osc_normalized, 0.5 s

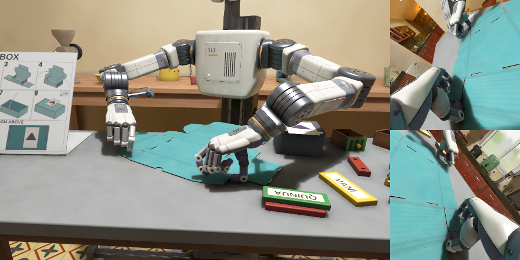R 647 -56 2, 18 8 -98, 58 80 17, 29, tips 16 16 107, 16 77 107, 6 44 75, -10 40 66, -21 39 59. L 667 237 2, 17 -11 -98, -43 89 -17, 29, tips 16 -16 107, 16 -77 107, 6 -43 75, -10 -40 67, -22 -39 60. Base. Camera 1151 444 287, -83 -46 -31, -49 87 1

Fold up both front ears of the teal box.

[0.062, -0.038, -0.006, 0.000, -0.086, 0.294, 0.39, 0.000, 0.000, 0.000, 0.000, 0.000, 0.000, 0.000, 0.000, 0.000, 0.000, 0.000, 0.000, 0.000, 0.000, 0.000, 0.075, 0.029, -0.002, -0.026, -0.095, -0.260, 0.40, 0.000, 0.000, 0.000, 0.000, 0.000, 0.000, 0.000, 0.000, 0.000, 0.000, 0.000, 0.000, 0.000, 0.000, 0.000, 0.000, 0.000, 0.000]
